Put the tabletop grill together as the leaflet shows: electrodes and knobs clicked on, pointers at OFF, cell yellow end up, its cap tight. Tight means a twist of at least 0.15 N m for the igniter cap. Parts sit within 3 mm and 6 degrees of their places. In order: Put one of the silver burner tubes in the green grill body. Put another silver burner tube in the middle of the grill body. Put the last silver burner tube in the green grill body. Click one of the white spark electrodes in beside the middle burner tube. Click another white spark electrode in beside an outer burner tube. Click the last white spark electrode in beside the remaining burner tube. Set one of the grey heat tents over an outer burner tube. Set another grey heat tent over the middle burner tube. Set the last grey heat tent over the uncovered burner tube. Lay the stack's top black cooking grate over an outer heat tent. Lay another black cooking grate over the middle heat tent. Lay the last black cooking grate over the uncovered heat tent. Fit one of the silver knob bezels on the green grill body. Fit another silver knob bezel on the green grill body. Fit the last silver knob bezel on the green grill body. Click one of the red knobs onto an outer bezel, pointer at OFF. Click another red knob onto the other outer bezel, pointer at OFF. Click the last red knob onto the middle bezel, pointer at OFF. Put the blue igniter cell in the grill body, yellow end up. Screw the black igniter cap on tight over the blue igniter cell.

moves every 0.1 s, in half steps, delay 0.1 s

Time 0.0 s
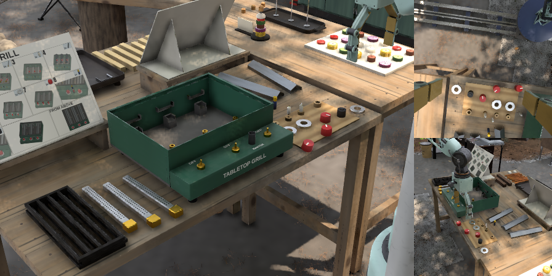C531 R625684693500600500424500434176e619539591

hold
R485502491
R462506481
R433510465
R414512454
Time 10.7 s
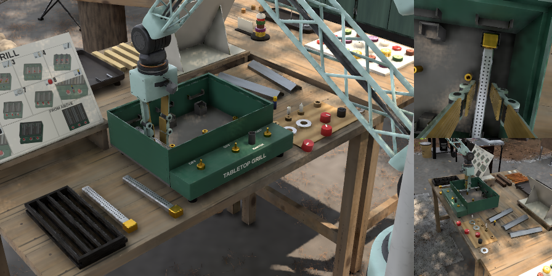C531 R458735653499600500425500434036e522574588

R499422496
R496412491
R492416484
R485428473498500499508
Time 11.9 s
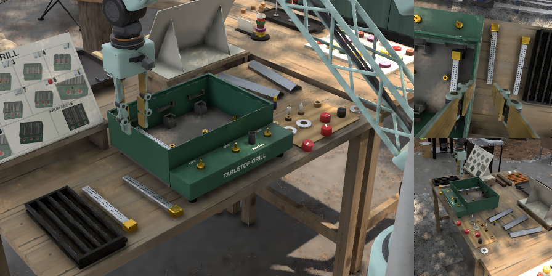C531 R444707626500600501424500434045e522557567

R455540412
R456546416
R459552420
R461558427
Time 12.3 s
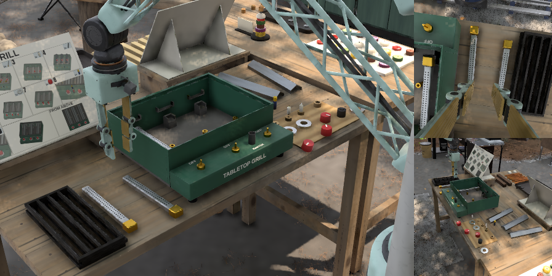C531 R434717608500600501424500434045e514559559

R467566434
R472572445
R480574460
R487568474
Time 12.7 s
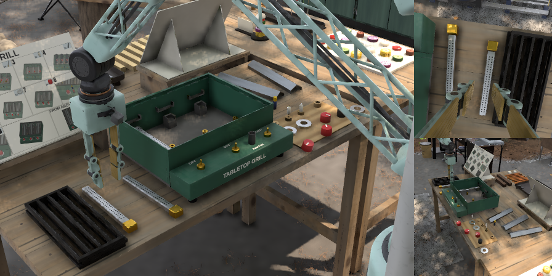C531 R427733594501600500425501434045e502568553

R493554489
R497532497
R500512498
hold
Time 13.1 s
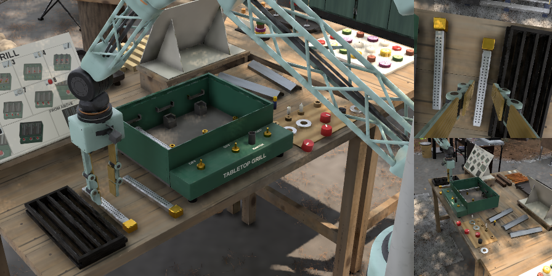C531 R426741592500600500425500434045e498572554

hold
R500500502500500500500
R502514501
R502536501
R502550501
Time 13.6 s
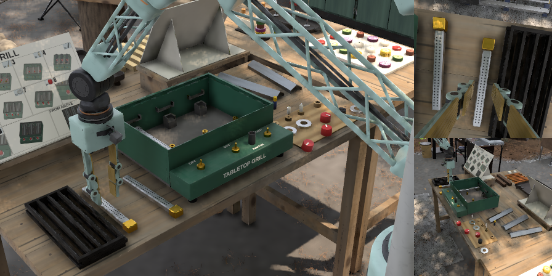C531 R426742592500600500425500434045e498572555

R500544500
R500526500
R500514500
R500514502502500500460
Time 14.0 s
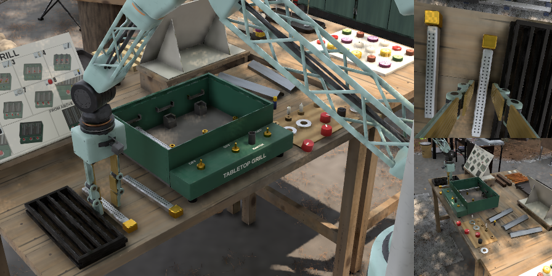C531 R426750592499600499425499434044e496577557

R500514500501500498460
R500514500501502498460
R500508500501500498465
R500496500
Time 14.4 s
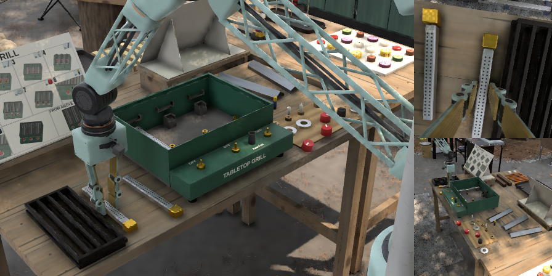C531 R426752592500600499424499435024e495578557

R498498500502500500500
hold
hold
hold
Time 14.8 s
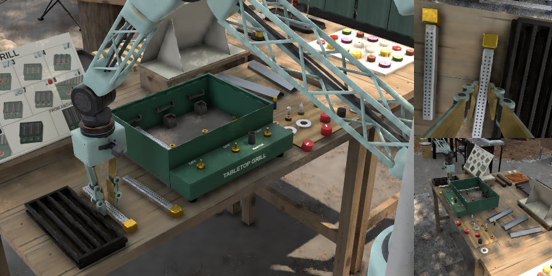C531 R426752592500600500424500434023e495578556

R500476502
R502452501
R506424507
R510410514
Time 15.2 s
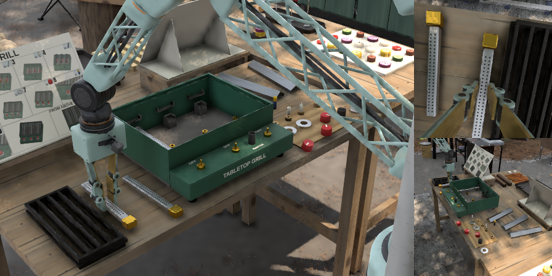C531 R427745593499600500424500434023e499572555

R519404526
R524410537
R533422549
R540428560
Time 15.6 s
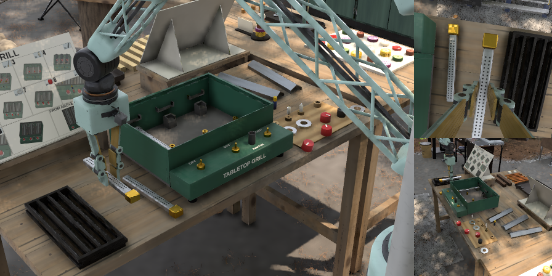C531 R431725599499600500425500434023e509561555

R546438569
R552448576
R556456581
R556462585
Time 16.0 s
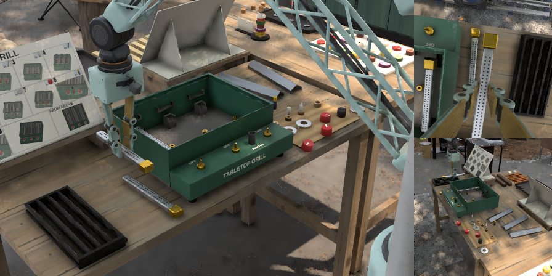C531 R441713614499600500425499434023e520555562

R556470585
R559476586
R561482588
R559486588
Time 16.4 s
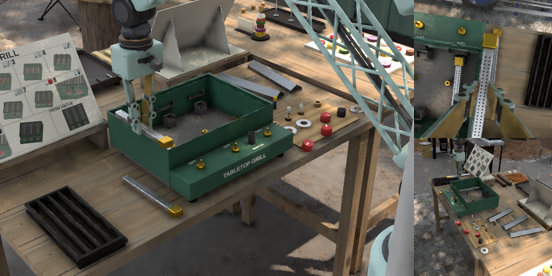C531 R452707630499600499425499434023e526554568

R559492588
R561498588
R559504588
R559510586
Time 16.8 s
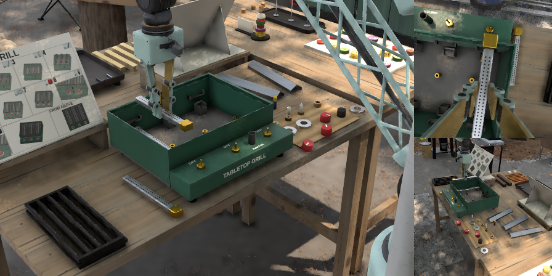C531 R467705651499600499425499434023e535557581

R556524581
R552536576
R542546561
R533556547
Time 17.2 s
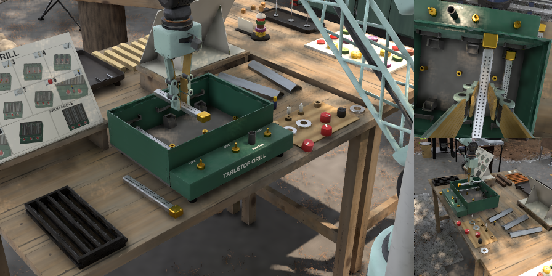C531 R479711668500600499425499434023e539563592

R523564533
R516570523
R509562512
R503544503
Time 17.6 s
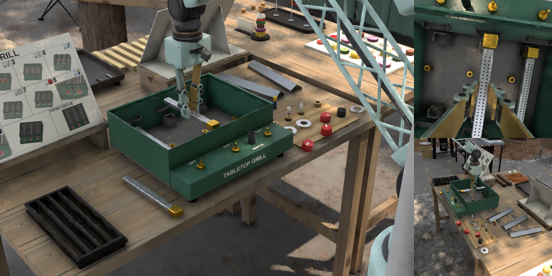C531 R483725675500600499424499434023e539571599

R500522498
R498506499
hold
hold
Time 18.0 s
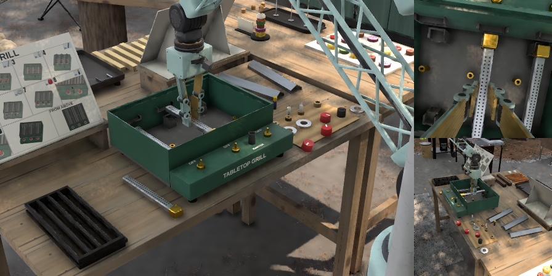C531 R483729675500600500424500435023e538572600

R500514498
R500526498
R498530500
R500522500
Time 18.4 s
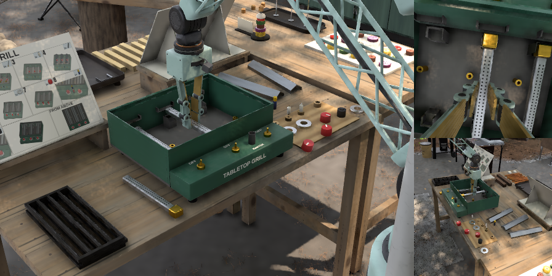C531 R483733675500600500424500435023e537574601

R500518500
R500516500
R500510500
hold
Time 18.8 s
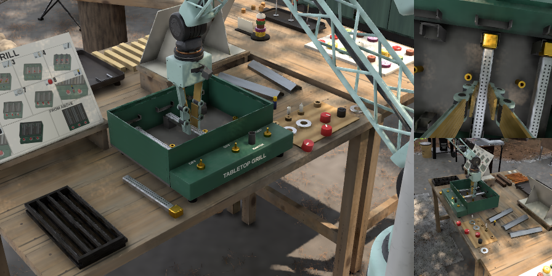C531 R483737675500600500424500435023e536576602

hold
R500502500500500500515
R500502500500500500513
hold
hold
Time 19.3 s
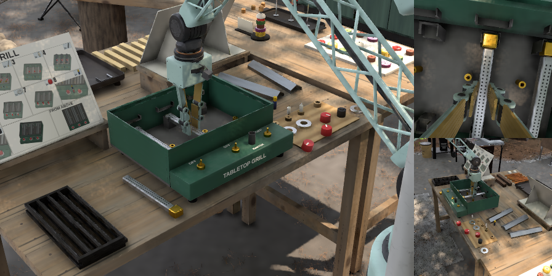C531 R483737675500600500424500434036e536576602

hold
hold
R500496500
R500480500
R500460498
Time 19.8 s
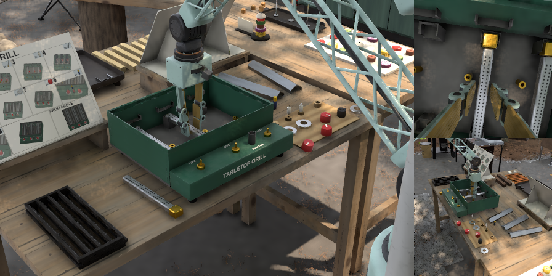C531 R483736675500600500424500434036e536575602

R498440490
R493430479
R483432459
R474440437500498500500
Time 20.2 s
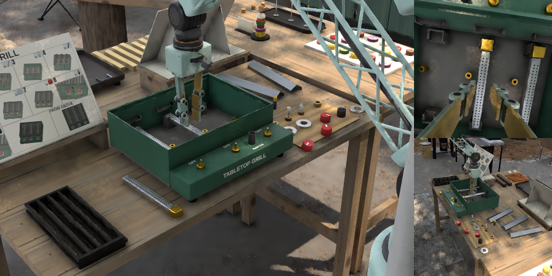C531 R482724672499600501424500434037e538566595

R465452418
R462460406498498499500
R461470405
R460476401498498499500
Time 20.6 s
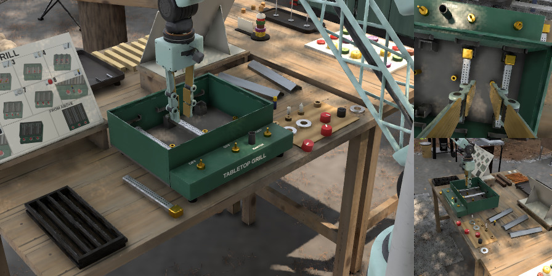C531 R475714654499600501425500434037e536556581

R458482399
R456484400496498499500
R460486399496498499500
R460488399496496499500
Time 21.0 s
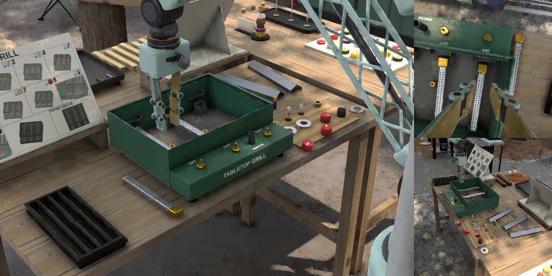C531 R467710635500600502426501433037e533551571

R461496403
R461510413
R470530429
R479552448496498501500
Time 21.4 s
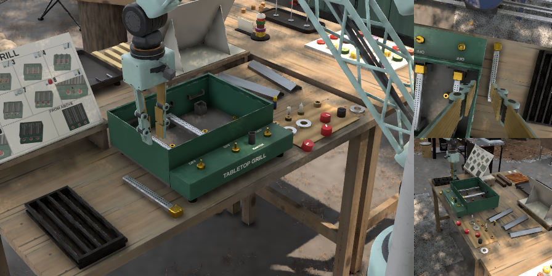C531 R458710613500600501427501432037e527548558

R486576470
R494592485
R499600496
R500594500
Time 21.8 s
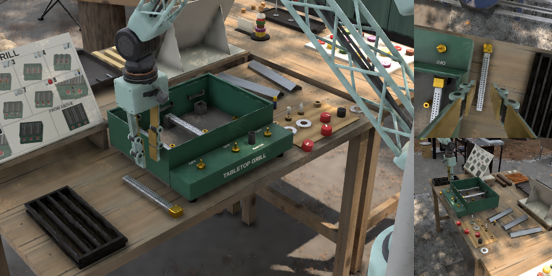C531 R455727607501600500428501431037e518557562

R500570500
R500548500
R502522500
hold
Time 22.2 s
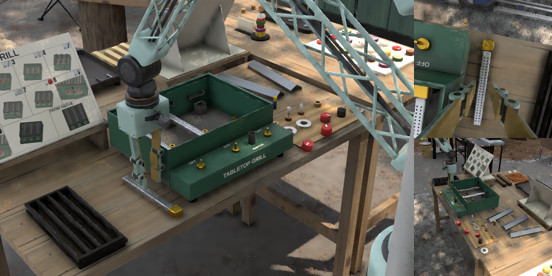C531 R455741607500600499428500431036e514563565

hold
R500500500
hold
hold
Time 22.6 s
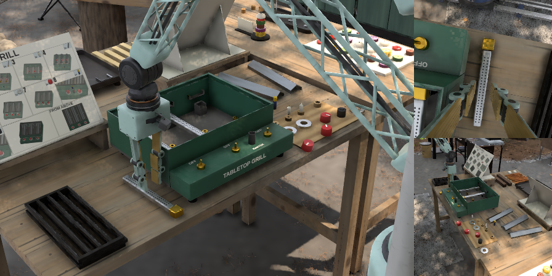C531 R455741607500600500428500431037e514563565

R500502500
hold
hold
hold
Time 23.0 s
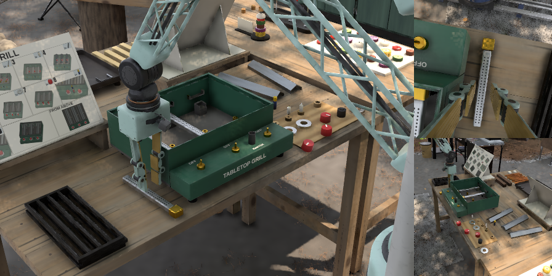C531 R455741607500600500428500431037e514563565

R500524500
R500546502
R500552502
R502538500
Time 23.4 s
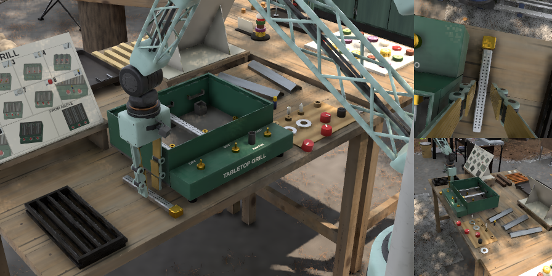C531 R455749607500600499428500431036e510568568

R502520500
R500508500
hold
R500498500502500500464
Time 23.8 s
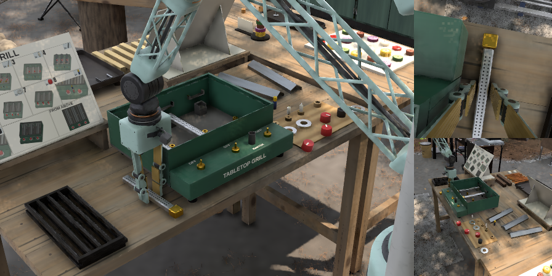C531 R455751607500600500428500431037e509570568

hold
R500500500500500500500
hold
hold
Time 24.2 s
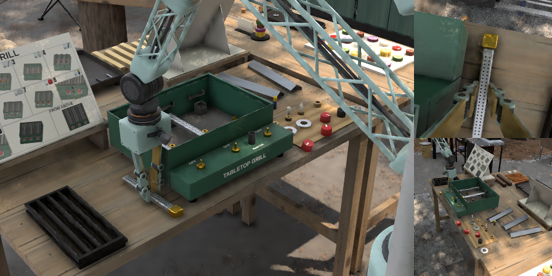C531 R455751607500600500428500431024e509569568

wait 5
R500498498
hold
hold
hold
R500478500
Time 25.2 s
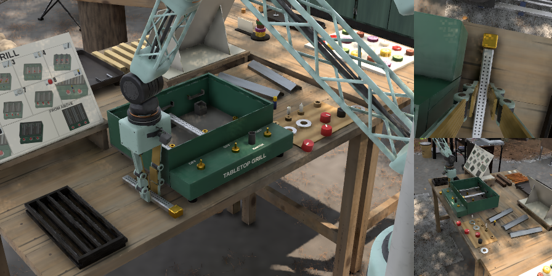C531 R455751607500600500428500431023e509569568

R500452500
R500420500
R500402502
R502390501
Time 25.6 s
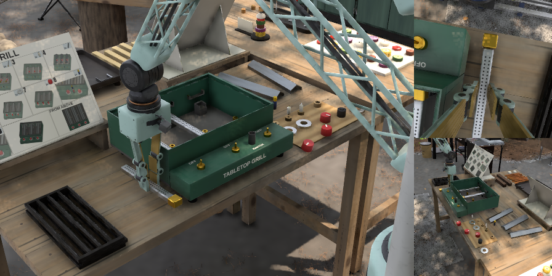C531 R455736607499600501428500431023e516560563

R501388504
R507394513
R515400527
R527416549
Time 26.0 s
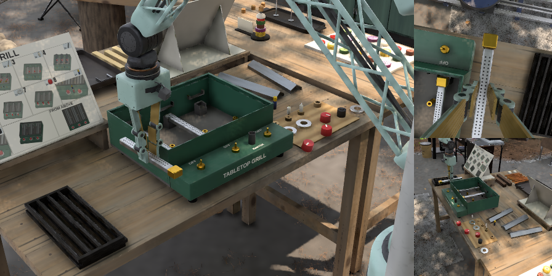C531 R457713609499600501428500431023e527548558

R538434567498502499500
R548456583
R554472592
R556484597502502500500
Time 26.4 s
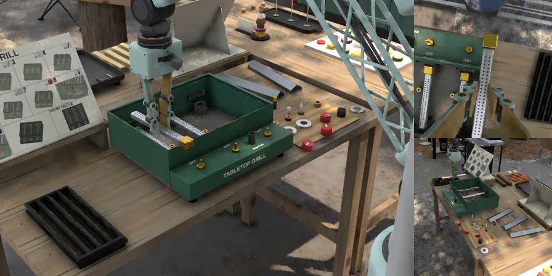C531 R467703626499600499427499431023e536545564

R556492597
R556496597504502499500
R557496595
R557496595
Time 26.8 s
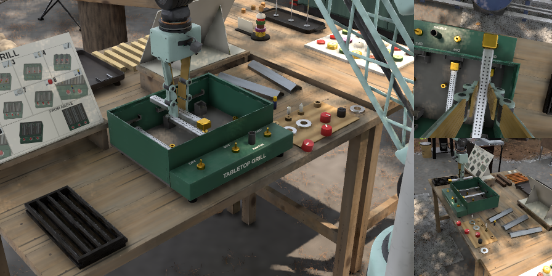C531 R479701646499600499426498432023e543548575

R557496597504502499500
R557502597
R557506595
R555514595504502499500
